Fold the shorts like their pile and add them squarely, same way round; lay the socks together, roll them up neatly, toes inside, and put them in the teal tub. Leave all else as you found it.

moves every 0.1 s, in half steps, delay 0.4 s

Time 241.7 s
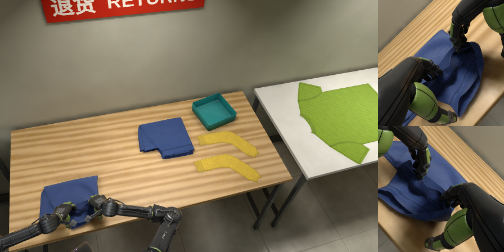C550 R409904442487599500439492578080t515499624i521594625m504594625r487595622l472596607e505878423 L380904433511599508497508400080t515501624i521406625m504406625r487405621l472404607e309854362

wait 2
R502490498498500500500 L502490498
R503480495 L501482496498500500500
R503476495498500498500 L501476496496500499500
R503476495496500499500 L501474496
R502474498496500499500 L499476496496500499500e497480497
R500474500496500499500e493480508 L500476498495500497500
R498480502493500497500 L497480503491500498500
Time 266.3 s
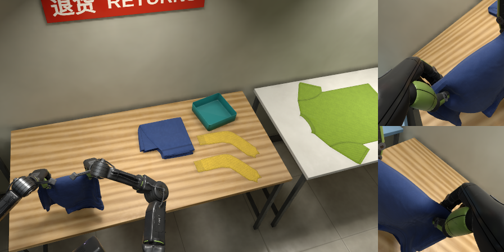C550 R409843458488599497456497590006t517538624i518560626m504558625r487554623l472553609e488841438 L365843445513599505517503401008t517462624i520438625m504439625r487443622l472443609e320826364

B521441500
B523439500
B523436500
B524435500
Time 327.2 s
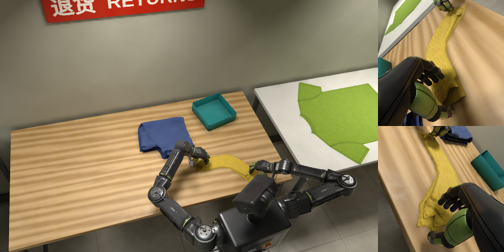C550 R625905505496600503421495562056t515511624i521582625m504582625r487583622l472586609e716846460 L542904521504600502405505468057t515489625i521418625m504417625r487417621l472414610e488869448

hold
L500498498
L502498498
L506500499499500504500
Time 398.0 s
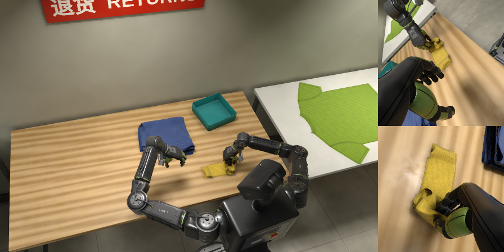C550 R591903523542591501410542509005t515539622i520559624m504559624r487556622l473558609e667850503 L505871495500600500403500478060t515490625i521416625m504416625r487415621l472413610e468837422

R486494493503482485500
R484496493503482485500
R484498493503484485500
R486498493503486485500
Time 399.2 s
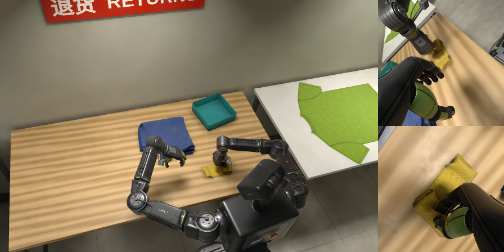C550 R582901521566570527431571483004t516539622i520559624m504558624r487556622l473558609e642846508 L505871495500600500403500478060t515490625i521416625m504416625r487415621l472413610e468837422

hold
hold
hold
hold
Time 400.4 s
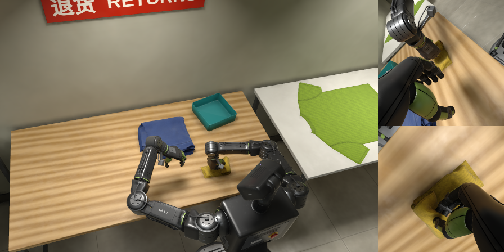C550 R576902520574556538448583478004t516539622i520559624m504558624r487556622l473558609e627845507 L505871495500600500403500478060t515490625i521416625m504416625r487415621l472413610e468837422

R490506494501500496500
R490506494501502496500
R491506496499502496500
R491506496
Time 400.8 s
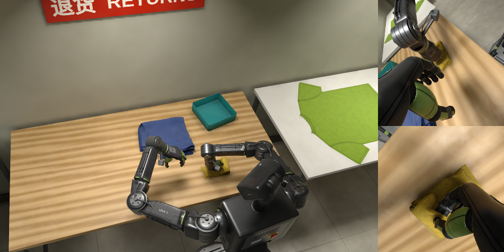C550 R574903519576551540454586478004t516539622i520559624m504558624r487556622l473558609e621846506 L505871495500600500403500478060t515490625i521416625m504416625r487415621l472413610e468837422

R491506496500500498500
R493506495
R497504497
hold
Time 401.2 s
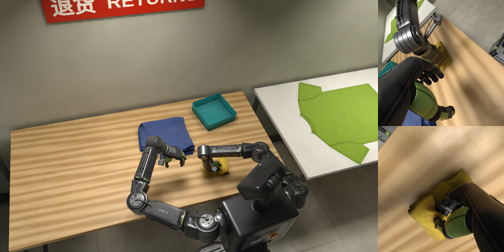C550 R571905518578549539456587478004t516539622i520559624m504558624r487556622l473558609e617847504 L505871495500600500403500478060t515490625i521416625m504416625r487415621l472413610e468837422

hold
hold
R502498498
hold
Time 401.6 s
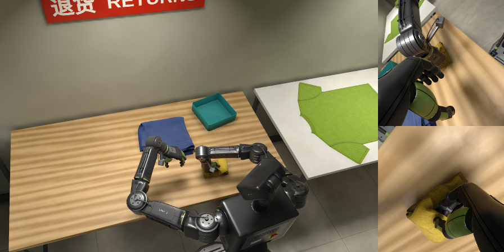C550 R570906517579548539457588478004t516539622i520559624m504558624r487556622l473558609e614848503 L505871495500600500403500478060t515490625i521416625m504416625r487415621l472413610e468837422

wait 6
R502498500496502511500e514494507
R500498498492504520500
R500496498489504523500
R500498498489502523500
R500498498489502523500t500502500i500498500r500501500l500501500
R500496498489502525500t500496501i501501500m500502500r500505500l500505500
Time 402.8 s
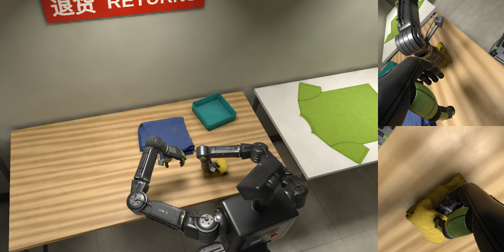C550 R569907517576553537452585477004t516539622i520559624m504558624r487556622l473558609e615847503 L505871495500600500403500478060t515490625i521416625m504416625r487415621l472413610e468837422

R500496498489502525500t499492502i501503501m500504501r500507500l500507500
R500496498491502523500t499491502i501504501m500505501r500507500l500507500
R502496498491502523500t500493501
R502496500489502523500t500495500i500503500m500503500r500503500l500503500
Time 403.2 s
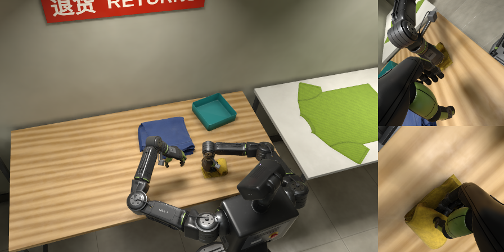C550 R568907517566569530438573471005t516539623i520559625m504558624r487557622l472558609e623848505 L505871495500600500403500478060t515490625i521416625m504416625r487415621l472413610e468837422

R502496500489502525500t500498500
R500496500491502524500t500497500i500503500m500503500r500503500l500503500
R502496500491504523500
R502496500489504523500t500496500i500504500m500504500r500504500l500504500
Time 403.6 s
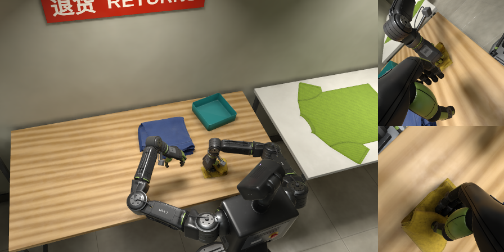C550 R567907516553582524425558467019t515530625i521563626m504563625r487564622l472566609e632850506 L505871495500600500403500478060t515490625i521416625m504416625r487415621l472413610e468837422

R500496500489506525500
R500498498491506524500t500496500i500504500m500504500r500504500l500504500
R500498498493506522500
R500496500493506522500t501497500i500503500m500503500r500503500l500503500
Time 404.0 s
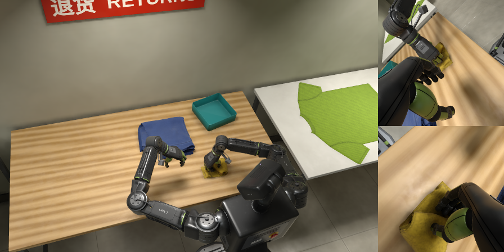C550 R566907516538591516416541465025t515527624i521566626m504567625r487567622l472569609e640853506 L505871495500600500403500478060t515490625i521416625m504416625r487415621l472413610e468837422

R502494500491508524500
R502494502491508524500t501498500i500502500m500502500r500502500l500502500
R504494501493508522500e533510491
R504496501494508522500t500499500
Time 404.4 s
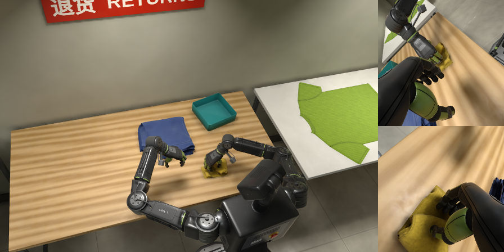C550 R565907516521597508409523467033t514523624i521571626m504571625r487571622l472573609e648857505 L505871495500600500403500478060t515490625i521416625m504416625r487415621l472413610e468837422

R502496502497504513500
hold
hold
R502500498500500500500
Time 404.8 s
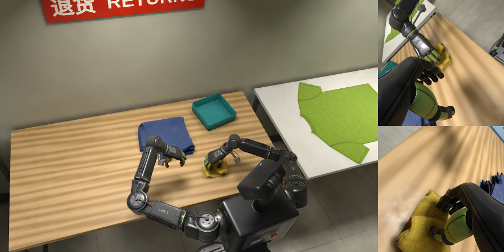C550 R565906516506600502405506471037t515521624i521573626m504573625r487574622l472575609e655860502 L505871495500600500403500478060t515490625i521416625m504416625r487415621l472413610e468837422

hold
hold
hold
hold
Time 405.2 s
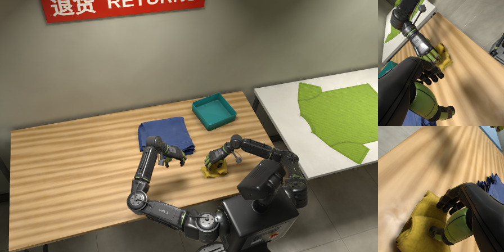C550 R564906516500600500404500473037t515521624i521573626m504573625r487574622l472575609e658861501 L505871495500600500403500478060t515490625i521416625m504416625r487415621l472413610e468837422

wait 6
Rt500499500
hold
hold
hold
hold
R511488502499502506500 L494492489500496500500
R517480504496504511500i500501500m500501500l500501500 L485488479502492500500
R523480503496504511500 L479484470502490500500
R523484503498504511500 L476482466500490498500
R524490505498504511500 L472480465502488498500
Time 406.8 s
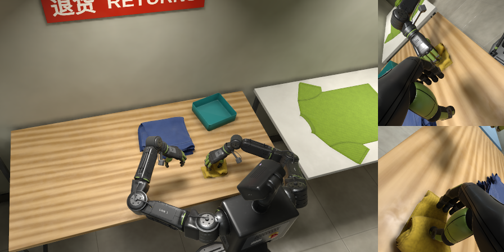C550 R564906516500600500404500473038t515520624i521573626m504573625r487574622l472575609e658861501 L505871495500600500403500478060t515490625i521416625m504416625r487415621l472413610e468837422

R524496507496506511500r500501500 L469480462502486498500
R526498507496506509500 L466480458500484498500
R526496507498504509500 L466478456500484498500
R526496505500504508500 L466476454502484498500
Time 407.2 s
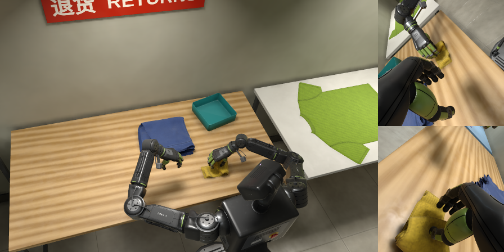C550 R568902517492600498403492476039t515520624i521574626m504574625r487574622l472576609e664861499 L501868489501600501404501471060t515490625i521416625m504416625r487415621l472413610e465836414

R526496507498506509500 L463474453502482498500
R528498504498506511500 L461474453502482498500
R526500505498506511500 L463476453502484498500
R526506505498508511500 L463476453500484498500
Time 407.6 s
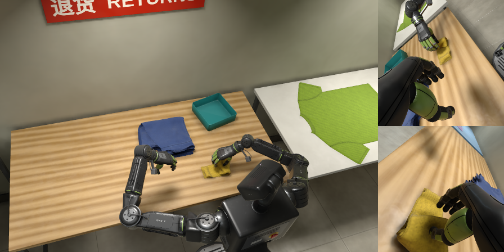C550 R573902519485599497403484479039t515520624i521574626m504574625r487575622l472576609e671861496 L493864481503600502408503460060t515490625i521416625m504416625r487415621l472413610e462834402

R523512503498508511500 L464476455500484498500
R519516502498504509500 L468478458502484498500
R515516501500502508500 L471480461502486498500
R508518500499502506500 L472480465500488498500
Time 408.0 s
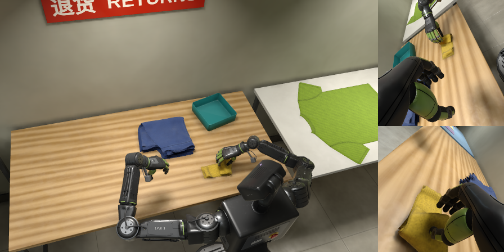C550 R578901520477597496404477484039t515520624i521574626m504574625r487575622l472576609e678862493 L485858471504600504415506448060t515490625i521416625m504416625r487415621l472413610e461831388

R506520499 L472482467500488498500
R504522499500500502500 L478484472500490498500
R502524500500500502500t500499500 L483488477500492500500
R502518500 L493492485500494500500
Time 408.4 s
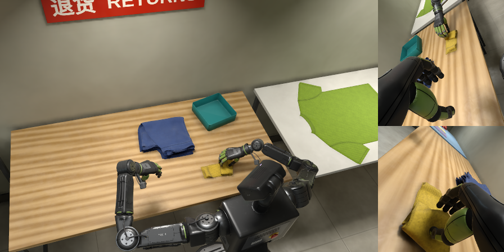C550 R582905521470595496405470488039t515520624i521574626m504574625r487575622l472576609e682864488 L477854462506600505421508439060t515490625i521416625m504416625r487415621l472413610e462828376

Rt500496501 L499496496500498500500
R502514498m501500500
Rt500494501
Rt500493501
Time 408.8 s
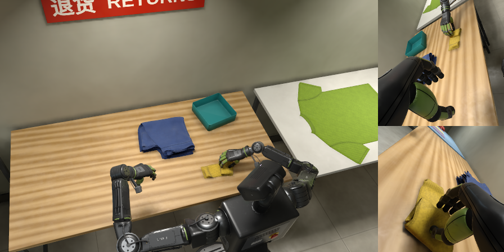C550 R582908521468595496406468489037t515522624i521574626m504574625r487575622l472576609e682866487 L472851455506600506426508433060t515490625i521416625m504416625r487415621l472413610e464825370

Rt499492501
L502498502
Rt499491502 L505500503
hold
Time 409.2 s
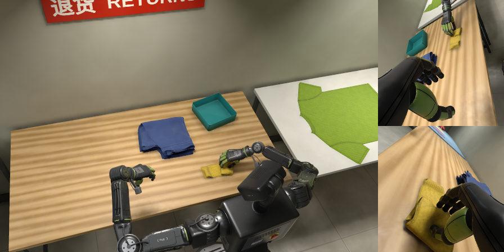C550 R583908521468595497406468489036t516523624i521574626m504574625r487575622l472576609e682866487 L471851455506600506427509432060t515490625i521416625m504416625r487415621l472413610e464825369

Rt499490502
Rm499500500
Rt499490501
hold
Rt499489500
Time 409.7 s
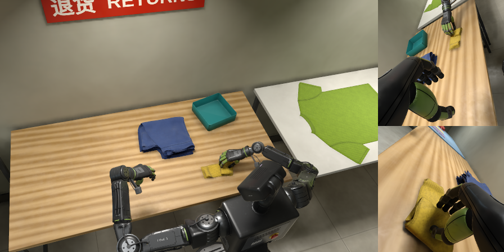C550 R582908521468595497406468489037t515522624i521574626m504574625r487575622l472576609e682866487 L471851455506600506427509432060t515490625i521416625m504416625r487415621l472413610e464825369

hold
R502508498t500489500
R502502498498498500500t500489501
R502496500t500490501
R502492498500498502500 L502496502
R501490496500498502500t500496500i500499500r500498500l500498500
R499490496500498500500t501508499i499497499m501498499r500493500l500494500
